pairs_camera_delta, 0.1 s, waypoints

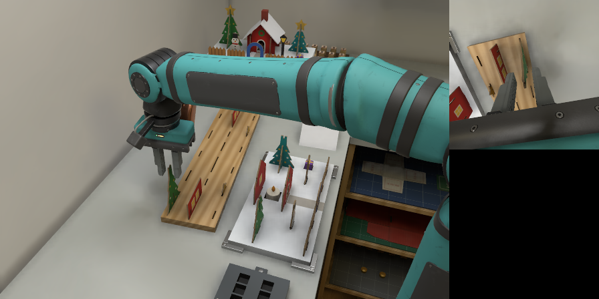R -118 44 882, 1 80 60, -96 -15 22, 25. Camera 1497, -1 -80 -60

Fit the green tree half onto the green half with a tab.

position x=+0 y=+0 z=+0 grip=-25
